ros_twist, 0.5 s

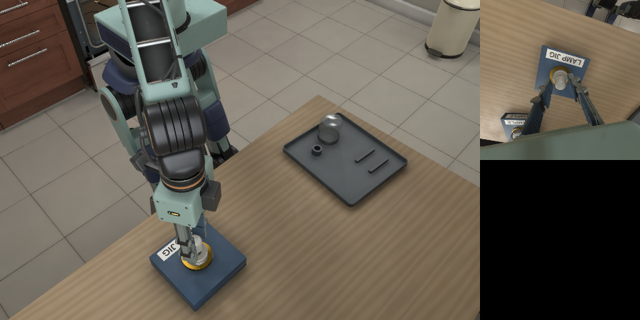R 520 -324 93, 0 -1 -100, -50 87 -1, 39. Base. Camera 842 -527 729, -47 46 -75, 71 71 -1

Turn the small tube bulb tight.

twist: {linear: {x: 0.000, y: 0.000, z: -0.001}, angular: {x: 0.00, y: 0.01, z: 1.98}}
gripper: {position: 0.039}
cmd_vel: {linear: {x: 0.000, y: 0.000}, angular: {z: 0.000}}
